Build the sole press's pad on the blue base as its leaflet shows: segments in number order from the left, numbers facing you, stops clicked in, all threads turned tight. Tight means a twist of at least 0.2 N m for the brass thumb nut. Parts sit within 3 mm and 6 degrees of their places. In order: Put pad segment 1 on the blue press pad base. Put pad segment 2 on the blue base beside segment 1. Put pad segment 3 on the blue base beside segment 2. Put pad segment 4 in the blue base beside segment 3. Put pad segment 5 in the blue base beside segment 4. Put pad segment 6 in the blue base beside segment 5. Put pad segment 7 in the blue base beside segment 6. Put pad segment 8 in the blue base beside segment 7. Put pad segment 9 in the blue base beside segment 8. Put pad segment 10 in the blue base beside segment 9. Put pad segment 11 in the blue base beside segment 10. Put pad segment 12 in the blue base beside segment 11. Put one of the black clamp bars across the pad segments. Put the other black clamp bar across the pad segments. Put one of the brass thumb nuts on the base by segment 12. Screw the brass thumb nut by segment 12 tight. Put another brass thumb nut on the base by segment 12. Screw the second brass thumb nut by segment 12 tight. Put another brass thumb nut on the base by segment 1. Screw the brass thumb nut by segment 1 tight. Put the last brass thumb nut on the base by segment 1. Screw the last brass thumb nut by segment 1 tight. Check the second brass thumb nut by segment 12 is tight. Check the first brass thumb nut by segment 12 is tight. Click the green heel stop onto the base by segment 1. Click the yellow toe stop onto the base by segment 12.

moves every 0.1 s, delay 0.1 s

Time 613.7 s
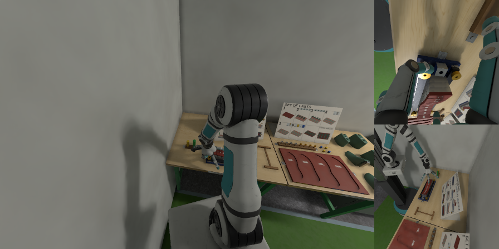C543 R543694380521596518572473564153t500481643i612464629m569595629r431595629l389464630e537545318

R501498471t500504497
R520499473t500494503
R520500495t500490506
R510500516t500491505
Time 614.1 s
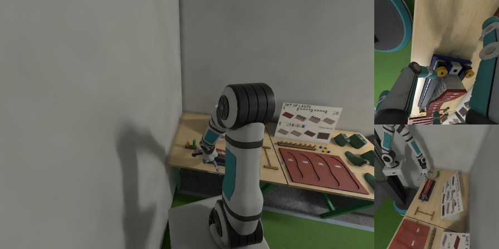C543 R545693370521596518572472564150t500486640i612464629m569595629r431595629l389464630e537542314

R500500521t500494503
R493499520
R493500521t500508496
R495500518t500516493
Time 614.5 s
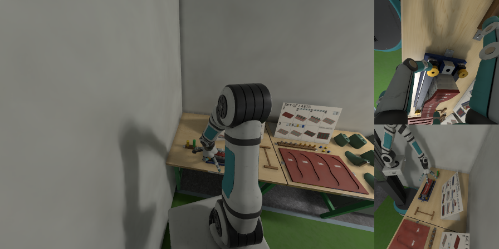C543 R544693377520596518572473564158t500471647i612464629m569595629r431595629l389464630e538543317

R490500500t500520491
R486499481t500518490
R501498472t500503498
R520499474t500492504
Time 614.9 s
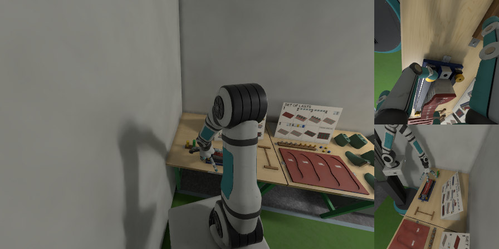C543 R540693374521596518572472564146t500493636i612464629m569595629r431595629l389464630e535544316

R520500494t500488507
R510500516t500490506
R500500521
R493500519
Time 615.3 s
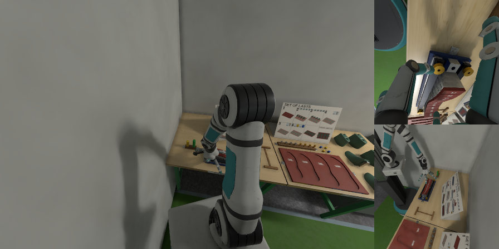C543 R546693374521596517572473564156t500477645i612464629m569595629r431595629l389464630e538543316

R493500521t500509495
R495500519t500515493
R490500501t500518492
R486499481t500516491
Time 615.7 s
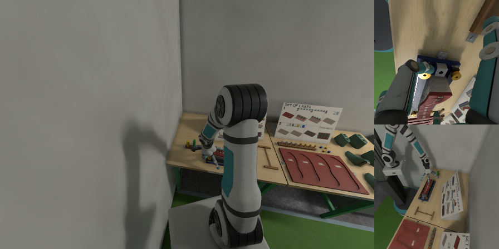C543 R543694380521596518572473564153t500482642i612464629m569595629r431595629l389464630e537545318

R501498471t500503498
R520499473t500493503
R520500494t500489506
R510500516t500491505
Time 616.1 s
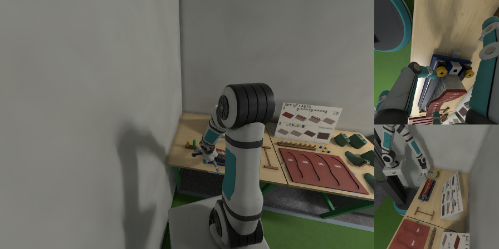C543 R545693370521596518572472564150t500486640i612464629m569595629r431595629l389464630e537542314

R499500521t500495503
R493499519
R493500521t500510496
R495500518t500517492
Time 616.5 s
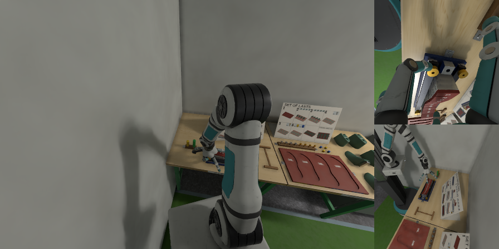C543 R544693377520596518572473564158t500472647i612464629m569595629r431595629l389464630e538544317

R490500500t500520491
R486499481t500516491
R501498471t500500499
R520499473t500491504
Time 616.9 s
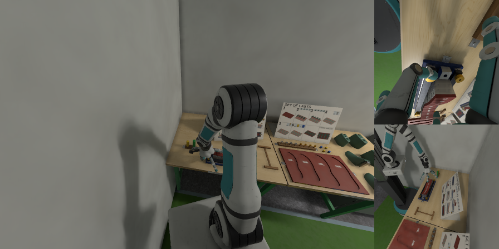C543 R540694374521596518572472564146t500493637i612464629m569595629r431595629l389464630e535544316

R521500495t500488507
R510500516t500491505
R499500521t500495503
R493499519
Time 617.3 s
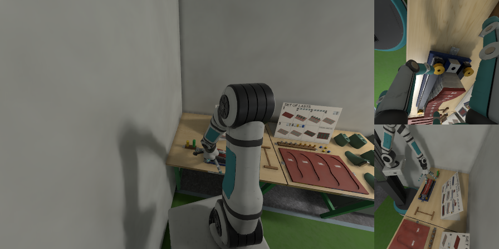C543 R546694374521596517572473564156t500477644i612464629m569595629r431595629l389464630e538543316

R493500521t500509496
R495500518t500516493
R490500500t500519491
R486499481t500516491
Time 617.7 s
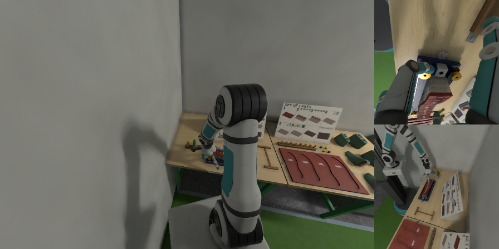C543 R543694380521596518572473564152t500483642i612464629m569595629r431595629l389464630e537545318

R501498472t500502498
R520499472t500492504
R518500482t500489506
R507500494t500491505
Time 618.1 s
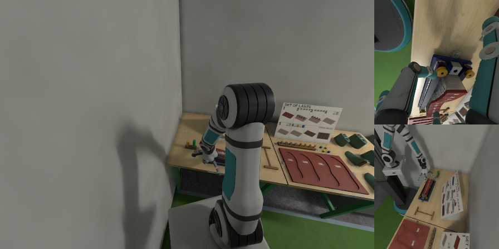C543 R545694369521596518572472564150t500486640i612464629m569595629r431595629l389464630e537542314

Rt500495503
Rt500497502
hold
hold
hold
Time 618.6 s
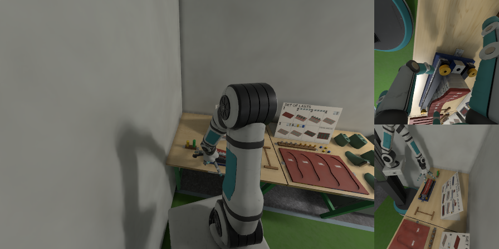C543 R545694369521596518572472564155t500479644i612464629m569595629r431595629l389464630e538542313

hold
R503499511t500501500
R504499522
R500500521
R494499518t500504497
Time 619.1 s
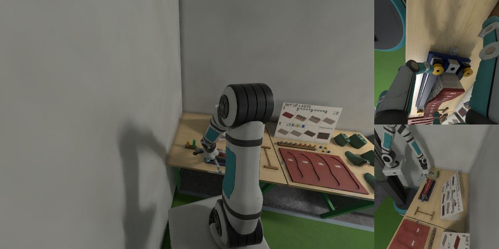C543 R546694374521596517572473564157t500475646i612464629m569595629r431595629l389464630e538543316

R493499520t500509495
R495500517t500514494
R491500500t500517492
R486499481t500515492
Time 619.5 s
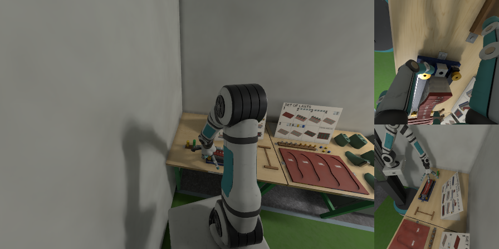C543 R543694380521596518572473564153t500482642i612464629m569595629r431595629l389464630e537545318

R501498471t500501499
R520499473t500493504
R521500494t500489506
R510500516t500492504
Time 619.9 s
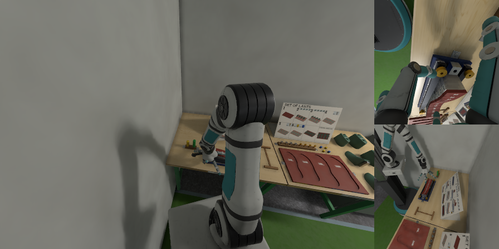C543 R545694370521596518572472564151t500485641i612464629m569595629r431595629l389464630e537542314

R499500521t500495503
R493499519t500501500
R494500520t500510495
R495500517t500516493
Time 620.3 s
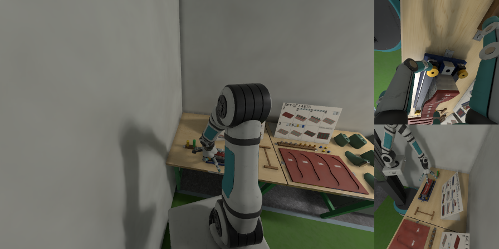C543 R544693377520596518572473564158t500472647i612464629m569595629r431595629l389464630e538544318

R490500500t500520491
R486499482t500517490
R501498472t500502498
R520499473t500492504
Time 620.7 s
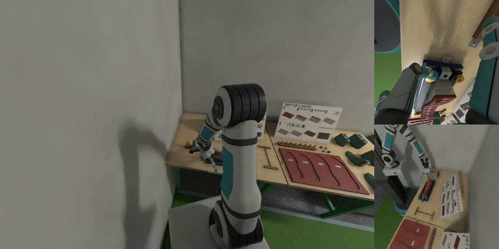C543 R540694375521596518572472564146t500493636i612464629m569595629r431595629l389464630e535544317

R521500494t500488507
R510500516t500490506
R499500521t500494504
R493499519t500499501
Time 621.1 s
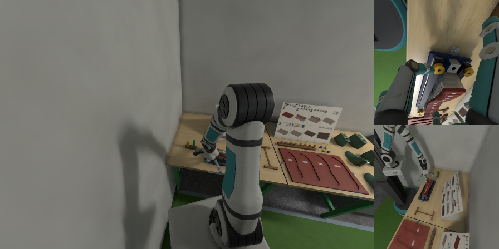C543 R546694374521596517572473564156t500477644i612464629m569595629r431595629l389464630e538543316

R493500521t500509496
R495500518t500514493
R490500500t500518492
R486499481t500515492
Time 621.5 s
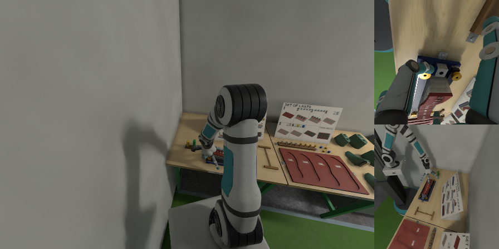C543 R543694380521596518572473564153t500482642i612464629m569595629r431595629l389464630e537545318

R501498472t500503498
R520499474t500493503
R520500494t500490505
R510500515t500492505
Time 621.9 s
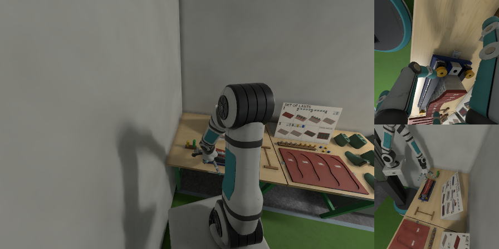C543 R545694370521596518572472564150t500486640i612464629m569595629r431595629l389464630e537542314

R500500521t500495503
R493499519
R493500521t500508496
R495500518t500515493
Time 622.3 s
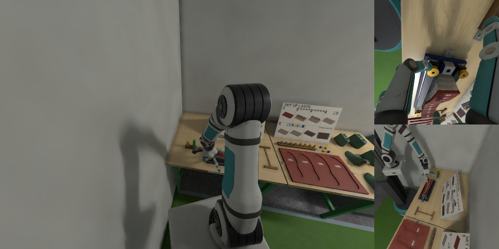C543 R544694377520596518572473564158t500472647i612464629m569595629r431595629l389464630e538544318

R490500501t500519491
R486499482t500517491
R501498471t500503498
R520499473t500493504
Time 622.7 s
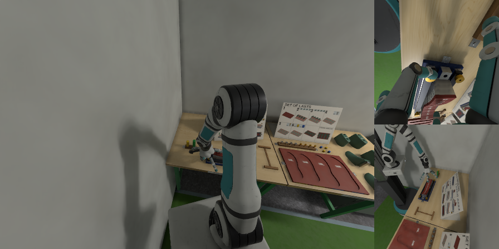C543 R540694375521596518572472564146t500492637i612464629m569595629r431595629l389464630e535544317

R520500494t500488506
R510500516t500491505
R500500521t500494503
R493499519t500500501
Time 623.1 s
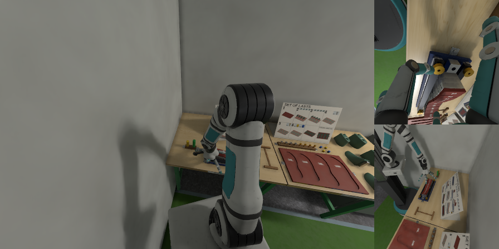C543 R546694374521596517572473564156t500477644i612464629m569595629r431595629l389464630e538543316

R493500521t500509496
R495500518t500517492
R490499501t500521491
R486499482t500518490
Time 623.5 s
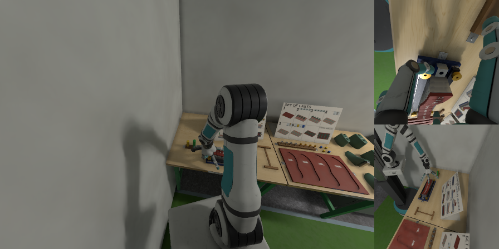C543 R543694380521596518572473564152t500483641i612464629m569595629r431595629l389464630e537545318

R501498472t500503498
R520499473t500492504
R520500494t500487507
R510500516t500489506
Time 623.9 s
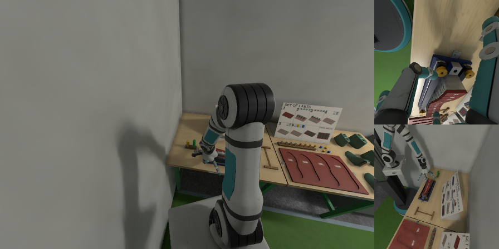C543 R545694370521596518572472564149t500488639i612464629m569595629r431595629l389464630e537542314

R499500521t500493504
R492499521t500497502
R490501526t500501500
R490502527t500507496
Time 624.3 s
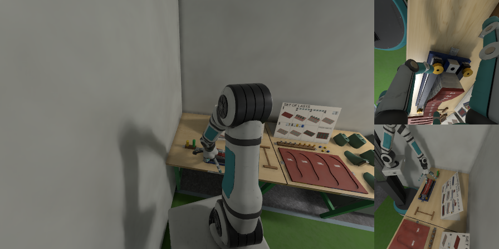C543 R545693376521596517571473565157t500475645i612464629m569595629r431595629l389464630e537543318

R488503507t500515493
R486500483t500516492
R501497471t500505497
R520497471t500496503
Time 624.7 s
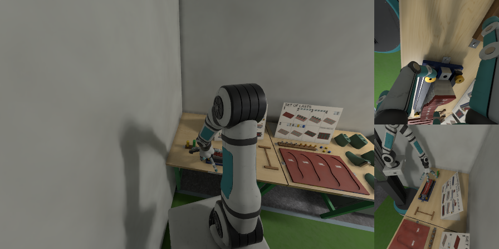C543 R540694374521596518572472564148t500489638i612464629m569595629r431595629l389464630e535544317

R519499483t500491505
Rt500492505
Rt500495503
R500499499
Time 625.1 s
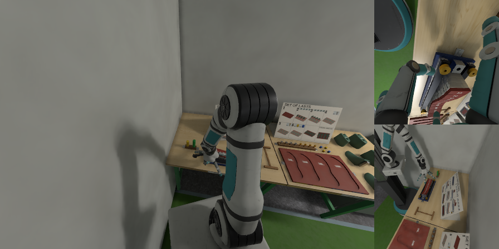C543 R545694369520596518572472564154t500481643i612464629m569595629r431595629l389464630e538542313

hold
hold
hold
hold
R499493500
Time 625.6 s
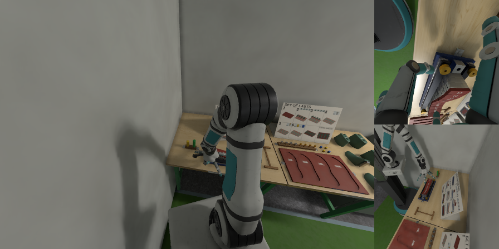C543 R545694369521596518572472564155t500479644i612464629m569595629r431595629l389464630e538542313

R497486500
R491487501
R486492502
R486496502
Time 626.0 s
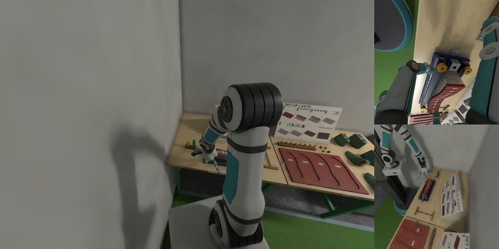C543 R542689369521596518572472564155t500479644i612464629m569595629r431595629l389464630e537540310

R488498502
hold
R499500500
hold
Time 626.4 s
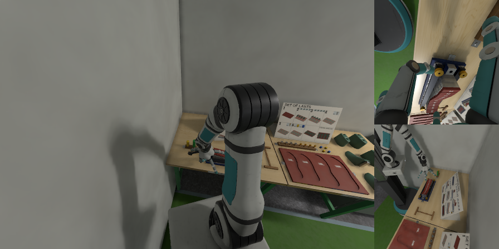C543 R538689370521596518572472564155t500479644i612464629m569595629r431595629l389464630e535540309

hold
Rt500496500m499499501r501499501
Rm493490509r508490509
Rt500497500m491489510r509488510
Rm491488510r509488510
Rm491487509r509487509
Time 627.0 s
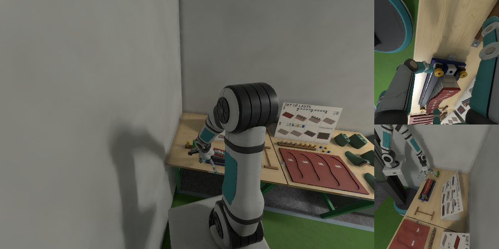C543 R538689370521596518572472564146t500476644i612464629m564588635r436588636l389464630e535540309

Rm491487508r509487508
Rm490487507r510487507
Rt500499500m490487506r510486506
Rt500498501m490486505r510486505
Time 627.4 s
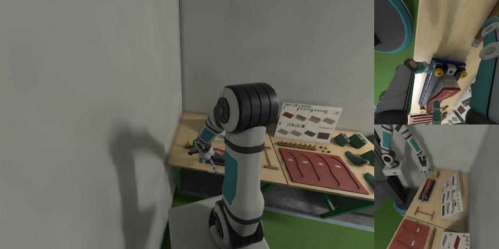C543 R538689370521596518572472564122t500476644i612464629m554574645r447574645l389464630e535540309

Rt500498502m490486504r510486504
Rt500497502m490486503r510486503
Rm490486502r510486502
R501498499500499500500m490486501r510486501
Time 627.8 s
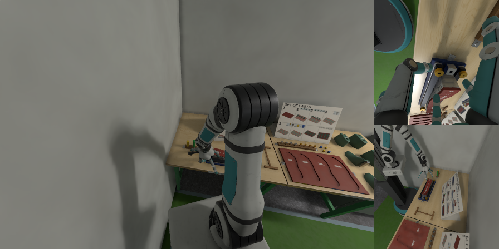C543 R538689370521596518572472564097t500473646i612464629m542558651r458557651l389464630e535540309

R501494497498493499500m490486500r510486500
R502491495497485498500m490486499r510486499
R503490491495476497500m490486498r510486498
R504492486493468496500m490486497r510486497
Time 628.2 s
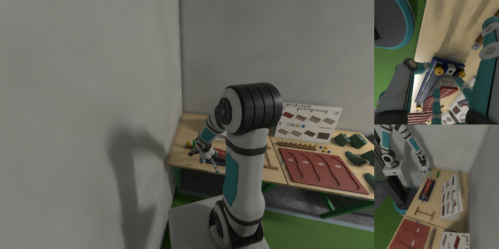C543 R538687369520596518564473572071t500472646i612464629m530541651r470541651l389464630e536539307

R504495484492463496500m490487496r510487496
R505498485492462496500m493490497r507490497
R506499488493464496500
R506499493493466496500m498497499
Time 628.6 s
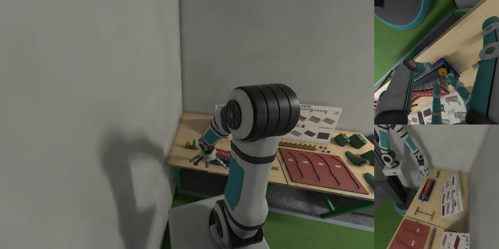C543 R539685363517597517516480597046t500472646i612464629m519526647r481526647l389464630e538536301

R506500500493465496500
R505500508494464497500
R504500512494464497500
R504499513494463496500
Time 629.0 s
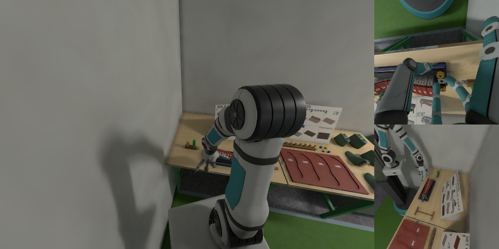C543 R541685363513598516463490592041t500472646i612464629m517523647r483523647l389464630e539536301

R503500514495462496500
R503502514496462497500
R503504514496464497500
R503507513496466497500
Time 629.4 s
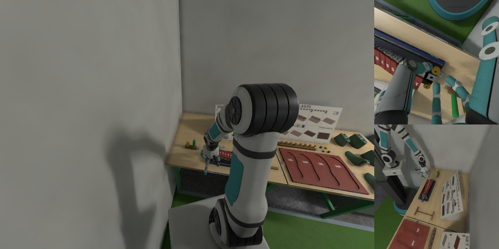C543 R543685369510599514418500558041t500472646i612464629m517523647r483523647l389464630e540538305

R502510509497474498500
R502513504499483499500
R501513501500491500500
R500513500500497500500
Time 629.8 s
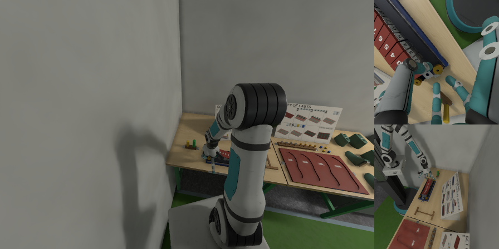C543 R543690373507599513402504521041t500472646i612464629m517523647r483523647l389464630e541541312

R500511499
R501509499
R501506499
hold
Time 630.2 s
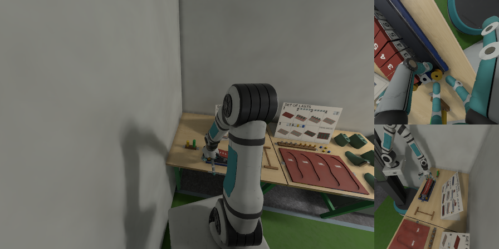C543 R543695373507599513402505519041t500472646i612464629m517523647r483523647l389464630e541544317

hold
Ri501500500r501499500l498500500
Rt500503501m497497500r503496500
Rt500506501m495494500r505493500l499500500
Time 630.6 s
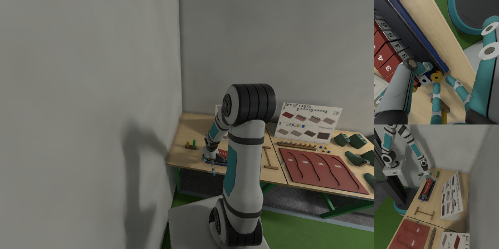C543 R543696374507599513402505519041t500472646i613464629m517523647r483523647l387463629e541544318

Rt500510500m494491500r506491500
Rt500511500m493490500r507491500
Rt500506500m497495500r504495500
Rt500503500m499499499r501499499
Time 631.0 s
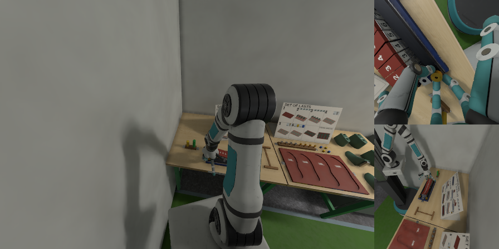C543 R543696374507599513402505519022t500482647i613464629m512516648r489515648l387463629e541544318

Rt500508495i498500502m495493495r506493495l502500502
Rt500518488i494501505m489486490r511485489l505501504
Rt500526481m484479484r516478483l506502505
Rt500526481i494502505m484478483r516478483l506502505
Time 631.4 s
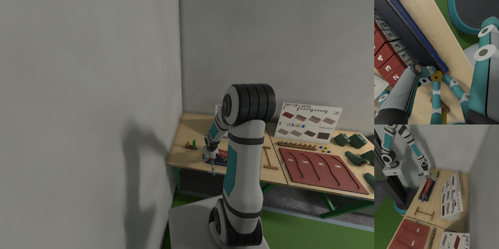C543 R543696373507599513402504519020t500483646i610464632m512516647r489514647l390464632e541544317

Ri494502505r516479483l506502505
Ri494502505l506502505
Ri494502505m483478482l506502505
Ri494502504r516480483l506502504
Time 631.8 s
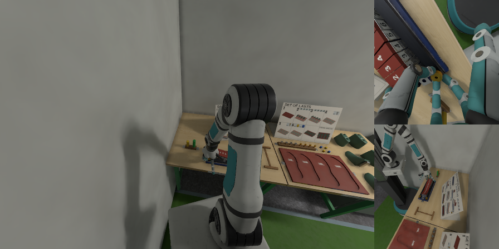C543 R543696373506599513402504519020t500483646i603466637m512516647r490514647l397466637e541544318

Ri495502503l505502504
hold
Ri496501502l503501502
Ri495502503l499500499
